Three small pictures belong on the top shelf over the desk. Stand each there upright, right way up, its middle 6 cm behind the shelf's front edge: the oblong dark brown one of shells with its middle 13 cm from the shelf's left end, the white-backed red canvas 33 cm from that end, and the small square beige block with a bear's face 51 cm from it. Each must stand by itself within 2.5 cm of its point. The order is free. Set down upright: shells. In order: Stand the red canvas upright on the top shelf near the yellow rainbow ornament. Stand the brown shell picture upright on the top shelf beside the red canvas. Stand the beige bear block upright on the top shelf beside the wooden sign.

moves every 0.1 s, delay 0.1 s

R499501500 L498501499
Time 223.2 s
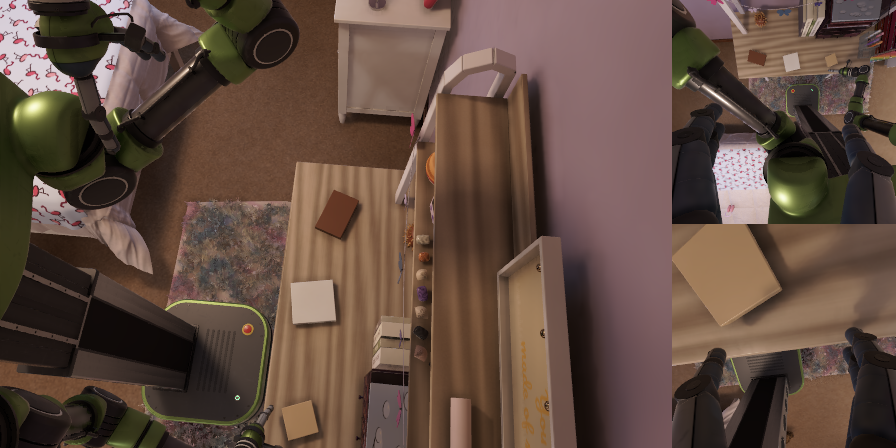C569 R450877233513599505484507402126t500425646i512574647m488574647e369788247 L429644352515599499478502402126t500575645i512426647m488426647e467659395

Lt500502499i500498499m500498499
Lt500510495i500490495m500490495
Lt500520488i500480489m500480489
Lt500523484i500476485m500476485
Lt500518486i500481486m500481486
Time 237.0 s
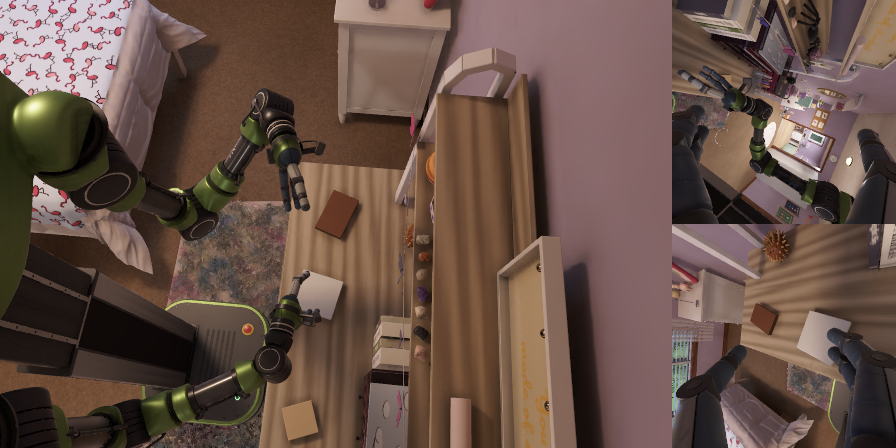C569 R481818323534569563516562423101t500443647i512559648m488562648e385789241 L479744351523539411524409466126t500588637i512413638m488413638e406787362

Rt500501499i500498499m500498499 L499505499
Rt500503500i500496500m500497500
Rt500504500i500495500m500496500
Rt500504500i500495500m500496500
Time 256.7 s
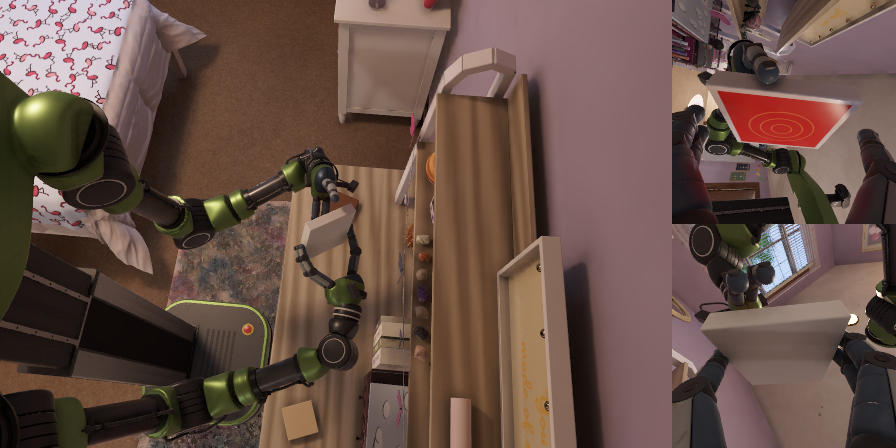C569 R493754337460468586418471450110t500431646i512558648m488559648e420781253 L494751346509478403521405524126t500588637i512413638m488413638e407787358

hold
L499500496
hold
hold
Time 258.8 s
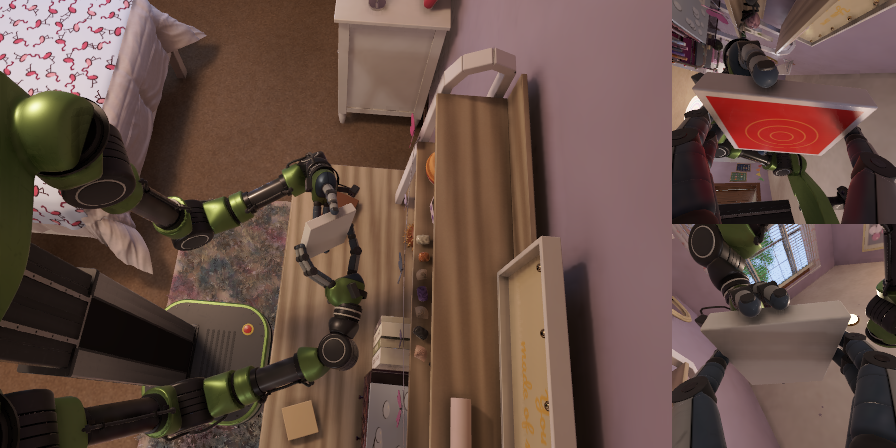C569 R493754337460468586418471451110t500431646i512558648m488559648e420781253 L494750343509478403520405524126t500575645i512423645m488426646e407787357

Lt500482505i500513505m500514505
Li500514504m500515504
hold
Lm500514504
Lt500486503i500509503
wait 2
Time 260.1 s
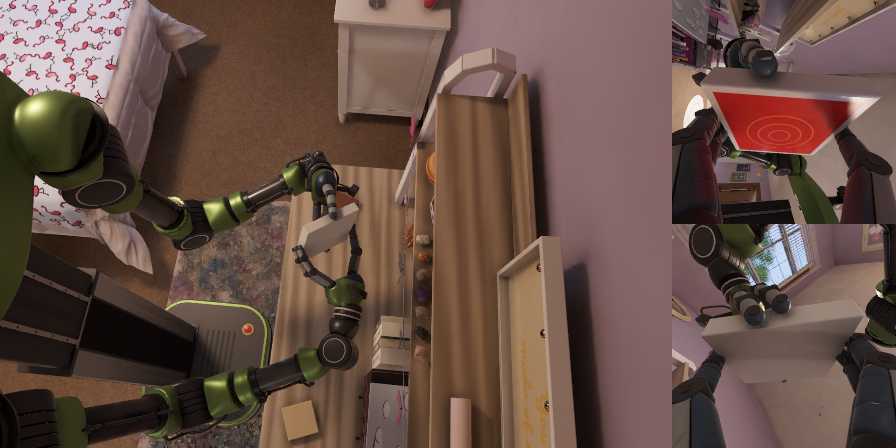C569 R493754337460468586418471451121t500426645i512564648m488564648e420781253 L494750344509478403520405524115t500563648i512431648m488431648e407787357

R500502497t500484491i500521492m500522492
R500501497t500483489i500521490m500522489 L497500500
R499501497t500491494m500515491 L498501500t500490501i500508502
Rt500498498m500506495 L498501500
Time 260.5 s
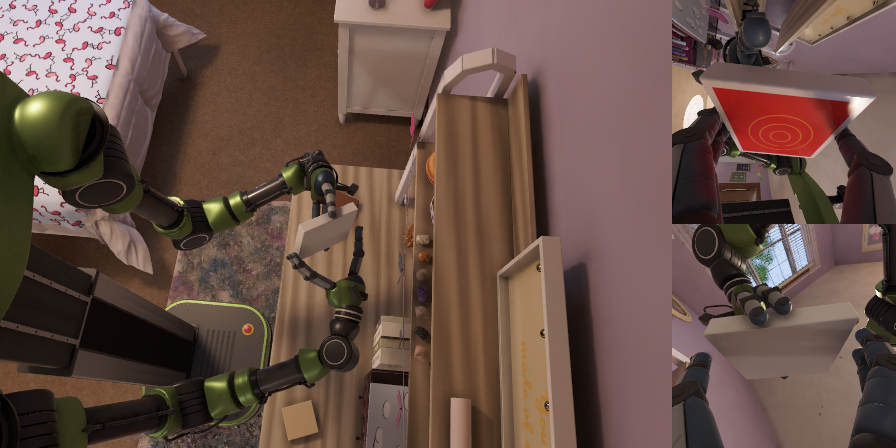C569 R493754336460468586418471451126t500410636i512584641m488585641e420781253 L493750344509478403520405524112t500563648i512433649m488433649e407787357

R499501497 L498501500
Rt500501500 L498500501t500490501i500508501m500513502
R500501496 L498500500
R502503493 L497500501
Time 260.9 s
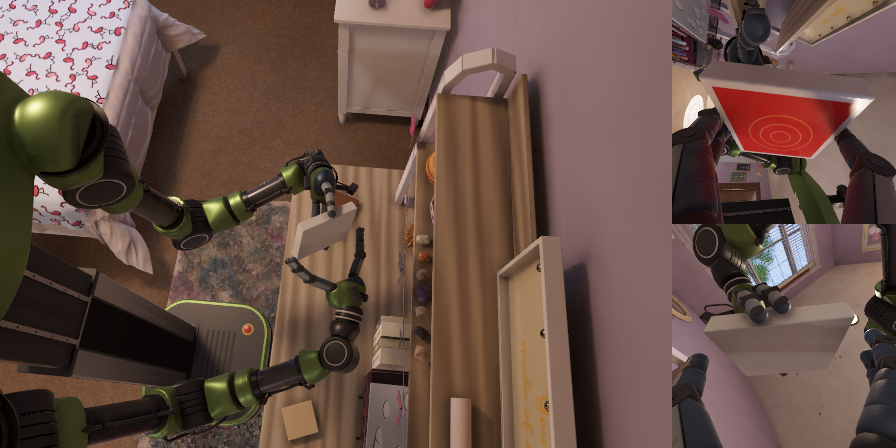C569 R494755335460468586418471451126t500410636i512589638m488588637e420781252 L493750345509478403520405524110t500562647i512435648m488435649e407787358

R506507482 L494501506t500488501i500508501m500513501
R510511471 L492500512502499499500
R508514465499501501500 L497493511508496497500
R504514465498503503500 L505485506514494494500i500508501m500514502
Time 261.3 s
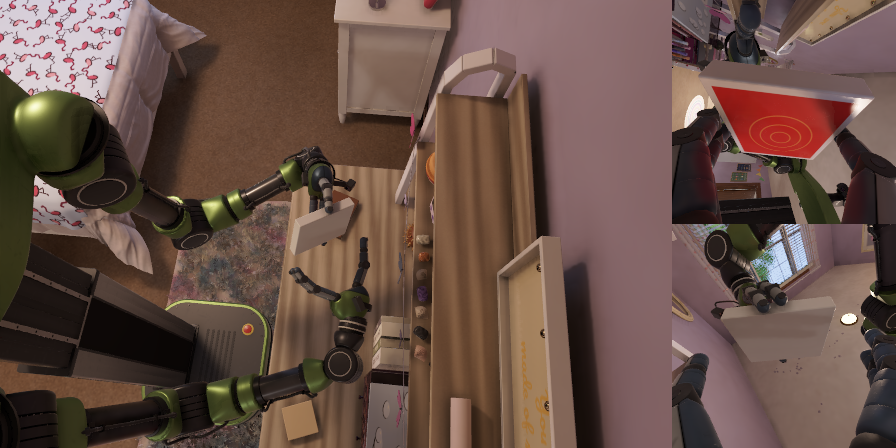C569 R496757329460468586418471451126t500410636i512589638m488588637e421781251 L492750348510479403519405523108t500560647i512435648m488435648e406787358

R498513470497504504500 L512479500518493492500
R494511476498504504500 L516476496519492490500
R492508481498504504500 L517475494519492490500
R492508483498504504500 L518475494520493490500
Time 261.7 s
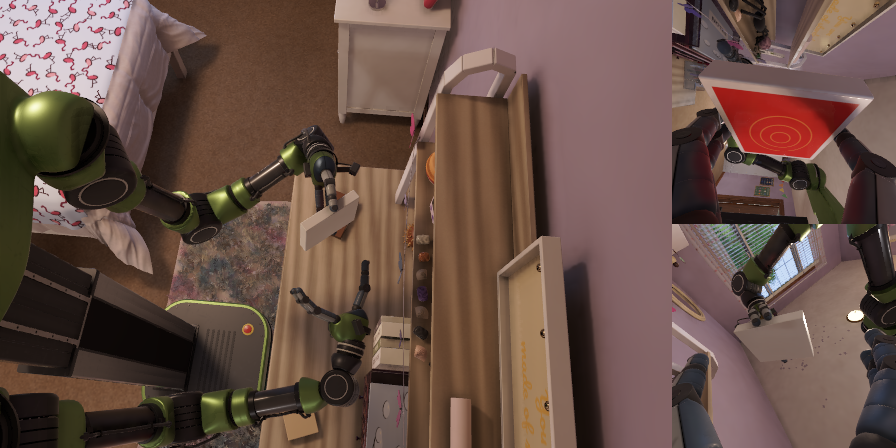C569 R496762319465469589417465456126t500410636i512589638m488588637e417782247 L497744348517499402508400503107t500560647i512436648m488436648e411786361

R491507484497504504500 L518474494520493490500
R491507485498504504500 L518473493520493489500
R491506485498504504500 L518473493519493489500
R491506485498504504500 L518472493519494489500
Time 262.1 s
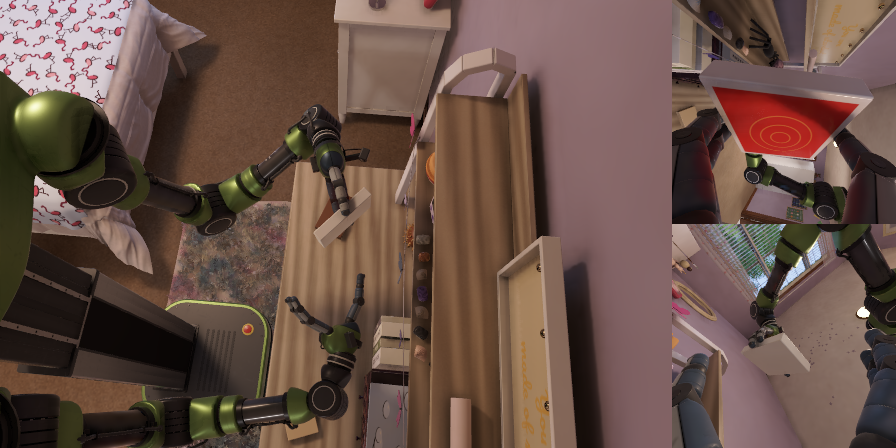C569 R494764314472470591417460461126t500410636i512589638m488588637e411785244 L504735346527520406497402478107t500560647i512436648m488436648e421783366

R491506485498504503500 L519472493519494489500t500487501i500509501m500516502
R491506485498504503500 L519472492520494489500
R492506485498504503500 L519472492519493489500
R492507485498504503500 L520471492519493489500
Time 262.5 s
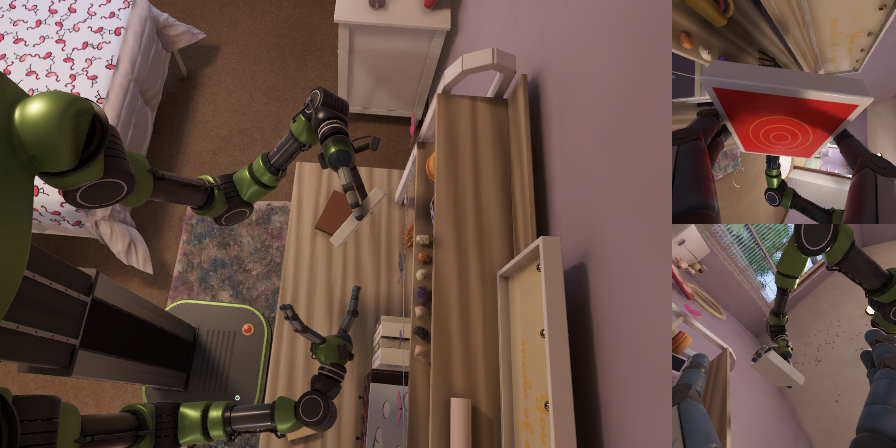C569 R491766309478472593417455467126t500410636i512589638m488588637e404786242 L512725344537538415487412455106t500559647i512437647m488437648e432778370

R492507485498504503500 L520471492519493488500
R491507485498503503500 L521472491519493488500
R491507484498503503500 L522473491519492489500
R492507484498503503500 L523473490519492489500
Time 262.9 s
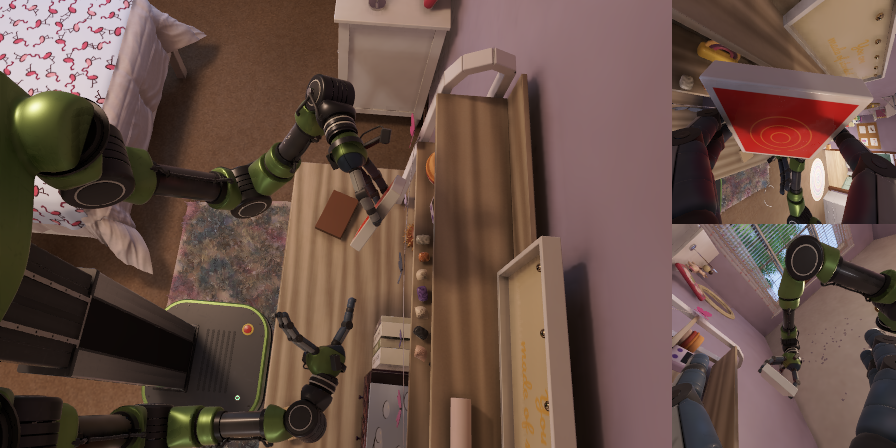C569 R489768304483473595417451472126t500410636i512589638m488588637e399788241 L520715342550550430480427434105t500559647i512437647m488437648e444770372

R492507484499503503500 L524474490519492489500
R492507484499503503500 L525475490519492489500
R492507484498504503500 L526477490518491488500
R492507484498504503500 L527480490518491488500
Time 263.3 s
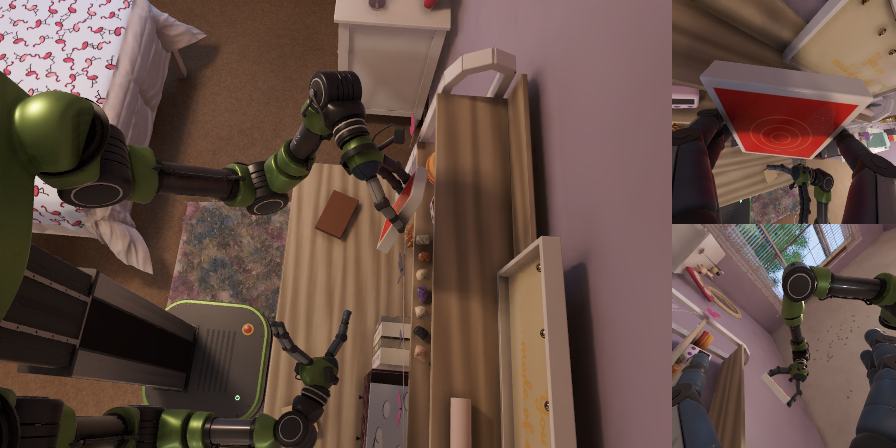C569 R487771298488475596418447476126t500410636i512589638m488588637e394788240 L530707339563558448480448417105t500559647i512437647m488437648e456761371

R491507484498503504500 L527482490518491488500
R491507485498503504500 L528485490518491488500
R492507486498503503500 L528489490518491488500
R492507487498504503500 L529494490518491488500
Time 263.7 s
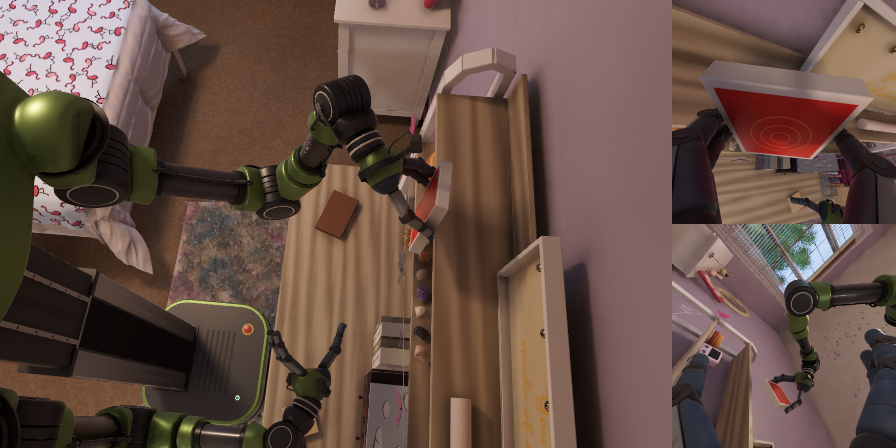C569 R485773293494477597420443482126t500410636i512589638m488588637e389789240 L541700336576557469483471406104t500559647i512438647m488437648e464753365

R492506487498504503500 L530500489518492487500
R492505489498504503500 L531507490518493488500
R494503492498502502500 L530516491514495491500
R496502495499501502500 L527523494509497494500
